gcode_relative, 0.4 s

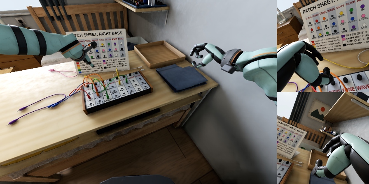R 545 -240 1097, 44 52 -73, 83 6 55, 13, tips 14 22 91, 14 57 91, 5 37 62. L 679 230 994, 23 -28 -93, -77 -64 0, 12, tips 15 -22 91, 14 -57 91, 5 -37 62. Base. Head -3 38. Camera 173 -5 1319, 67 -4 -74, -5 -100 1

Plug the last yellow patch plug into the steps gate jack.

T1 G91 G1 X0.0 Y0.0 Z0.0 A0.0 B0.0 C0.0 S12.9
T2 G91 G1 X6.4 Y22.0 Z-25.9 A4.4 B3.8 C-7.3 S12.1
